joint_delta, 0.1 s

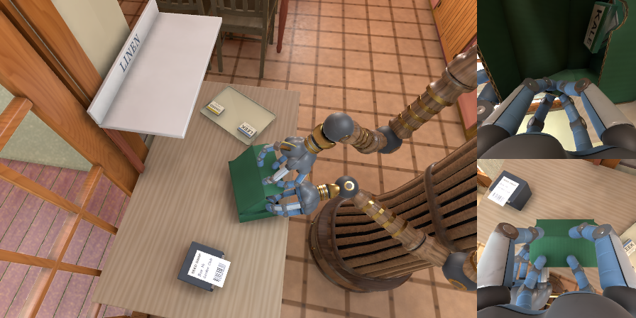R joints -24 12 -6 124 -6 -99 144, 638 37 247, 58 19 -79, -31 -85 -44, 74, tips 0 -47 179, 47 0 179, 0 47 179, -47 0 178. L joints -29 -14 -6 110 -75 -54 119, 630 113 139, 94 29 -16, 9 -70 -71, 2, tips 0 11 178, 11 1 177, -1 -11 178, -13 0 178. Torso joints 499. Base. Camera 673 438 1079, 9 -47 -88, -99 -13 -3

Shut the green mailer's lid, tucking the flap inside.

R501499501501501500499500t500500501i500500500m500500500r500500501 L500500500499497501502498t500501500i499500500m501500500r501500500 B500500500
